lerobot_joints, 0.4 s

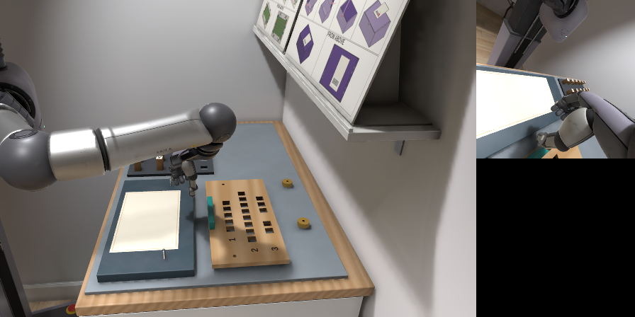R joints 120 76 63 86 -46 -97 -95, 408 -323 122, 0 0 -100, -28 96 0, 42, tips 13 12 104, 18 67 105, 3 67 105, -10 68 102. Torso joints 754. Base. Camera 250 -996 552, 34 82 -47, 93 -37 3
{"j1.pos": 120.0, "j2.pos": 76.4, "j3.pos": 63.1, "j4.pos": 86.0, "j5.pos": -46.4, "j6.pos": -97.3, "j7.pos": -94.7, "grip.pos": 53, "thumb_x.pos": 12.9, "thumb_y.pos": 12.0, "thumb_z.pos": 104.4, "index_x.pos": 17.6, "index_y.pos": 66.5, "index_z.pos": 105.4, "middle_x.pos": 3.4, "middle_y.pos": 67.4, "middle_z.pos": 105.2, "ring_x.pos": -10.4, "ring_y.pos": 67.6, "ring_z.pos": 102.3, "t1.pos": 754.1, "forward.pos": 0.0, "left.pos": 0.0, "turn_left.pos": 0.0}

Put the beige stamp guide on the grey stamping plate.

{"j1.pos": 113.8, "j2.pos": 64.7, "j3.pos": 61.5, "j4.pos": 74.5, "j5.pos": -46.1, "j6.pos": -104.0, "j7.pos": -116.2, "grip.pos": 53, "thumb_x.pos": 13.0, "thumb_y.pos": 11.7, "thumb_z.pos": 104.5, "index_x.pos": 17.6, "index_y.pos": 66.7, "index_z.pos": 105.4, "middle_x.pos": 3.4, "middle_y.pos": 67.2, "middle_z.pos": 105.2, "ring_x.pos": -10.5, "ring_y.pos": 67.5, "ring_z.pos": 102.3, "t1.pos": 754.1, "forward.pos": -0.1, "left.pos": 0.0, "turn_left.pos": 0.0}
